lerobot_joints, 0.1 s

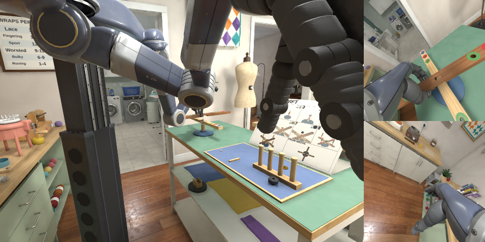R joints -26 69 57 104 -73 -89 1, 467 -394 333, 2 1 -100, 41 -91 0, 96, tips 15 -12 123, 21 106 124, 4 106 125, -13 107 122, -28 104 102. L joints 66 25 -4 93 -31 -95 56, 200 649 151, 4 6 -100, 60 -80 -2, 26, tips 15 -25 124, 24 -67 125, 6 -67 125, -10 -42 56, -22 -42 51. Torso joints 678. Base. Camera 409 -523 375, -27 94 -22, 96 27 -4
{"right_j1.pos": -26.3, "right_j2.pos": 69.2, "right_j3.pos": 56.8, "right_j4.pos": 103.7, "right_j5.pos": -72.9, "right_j6.pos": -88.7, "right_j7.pos": 0.7, "right_grip.pos": 100, "right_thumb_x.pos": 14.9, "right_thumb_y.pos": -12.0, "right_thumb_z.pos": 123.1, "right_index_x.pos": 21.1, "right_index_y.pos": 105.6, "right_index_z.pos": 124.2, "right_middle_x.pos": 3.9, "right_middle_y.pos": 106.3, "right_middle_z.pos": 125.3, "right_ring_x.pos": -12.5, "right_ring_y.pos": 106.7, "right_ring_z.pos": 121.6, "right_little_x.pos": -28.1, "right_little_y.pos": 104.4, "right_little_z.pos": 102.2, "left_j1.pos": 66.1, "left_j2.pos": 25.1, "left_j3.pos": -3.9, "left_j4.pos": 92.6, "left_j5.pos": -30.9, "left_j6.pos": -95.1, "left_j7.pos": 56.5, "left_grip.pos": 27, "left_thumb_x.pos": 14.9, "left_thumb_y.pos": -25.5, "left_thumb_z.pos": 123.9, "left_index_x.pos": 24.1, "left_index_y.pos": -66.8, "left_index_z.pos": 125.0, "left_middle_x.pos": 6.3, "left_middle_y.pos": -66.8, "left_middle_z.pos": 124.8, "left_ring_x.pos": -10.5, "left_ring_y.pos": -42.1, "left_ring_z.pos": 56.0, "left_little_x.pos": -22.1, "left_little_y.pos": -41.6, "left_little_z.pos": 50.9, "t1.pos": 678.0, "forward.pos": 0.0, "left.pos": 0.0, "turn_left.pos": 0.0}

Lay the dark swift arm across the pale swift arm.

{"right_j1.pos": -26.2, "right_j2.pos": 69.1, "right_j3.pos": 56.9, "right_j4.pos": 103.6, "right_j5.pos": -72.8, "right_j6.pos": -88.7, "right_j7.pos": 0.7, "right_grip.pos": 100, "right_thumb_x.pos": 14.9, "right_thumb_y.pos": -12.0, "right_thumb_z.pos": 123.1, "right_index_x.pos": 21.1, "right_index_y.pos": 105.6, "right_index_z.pos": 124.3, "right_middle_x.pos": 3.9, "right_middle_y.pos": 106.3, "right_middle_z.pos": 125.3, "right_ring_x.pos": -12.6, "right_ring_y.pos": 106.7, "right_ring_z.pos": 121.6, "right_little_x.pos": -28.1, "right_little_y.pos": 104.3, "right_little_z.pos": 102.2, "left_j1.pos": 67.2, "left_j2.pos": 25.6, "left_j3.pos": -2.5, "left_j4.pos": 89.1, "left_j5.pos": -30.6, "left_j6.pos": -93.0, "left_j7.pos": 58.0, "left_grip.pos": 11, "left_thumb_x.pos": 17.2, "left_thumb_y.pos": -49.6, "left_thumb_z.pos": 116.0, "left_index_x.pos": 22.5, "left_index_y.pos": -54.8, "left_index_z.pos": 121.2, "left_middle_x.pos": 5.8, "left_middle_y.pos": -55.7, "left_middle_z.pos": 120.8, "left_ring_x.pos": -10.7, "left_ring_y.pos": -42.3, "left_ring_z.pos": 55.9, "left_little_x.pos": -21.6, "left_little_y.pos": -41.6, "left_little_z.pos": 50.7, "t1.pos": 678.0, "forward.pos": 0.0, "left.pos": 0.0, "turn_left.pos": 0.0}
